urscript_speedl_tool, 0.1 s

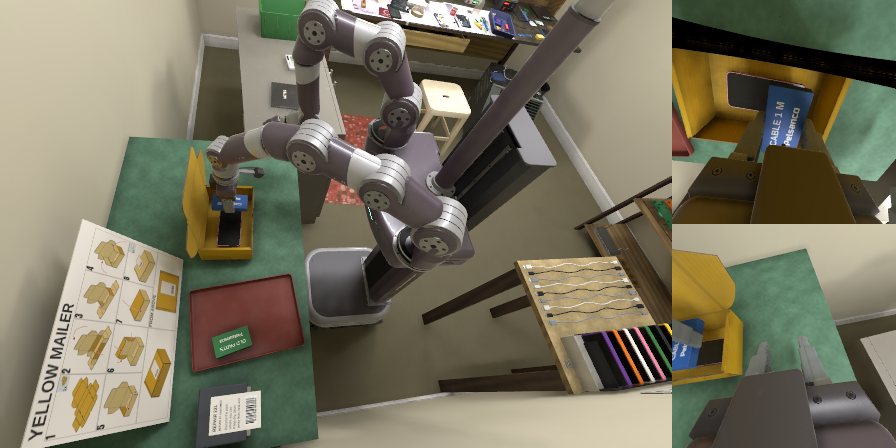R -115 806 739, -77 64 -7, -10 -1 99, 40. L -157 844 528, -1 100 0, -9 0 100, 51. Base. Camera 946, 18 85 49, 98 -21 0

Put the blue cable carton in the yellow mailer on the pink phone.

speedl(in_tool([0.000, 0.000, 0.000, 0.00, 0.00, 0.00]), a=5) # right
rq_move(146) # right
speedl(in_tool([0.026, 0.004, 0.164, 0.01, -0.01, -0.04]), a=5) # left
rq_move(123) # left
set_base([0.000, 0.000, 0.00])
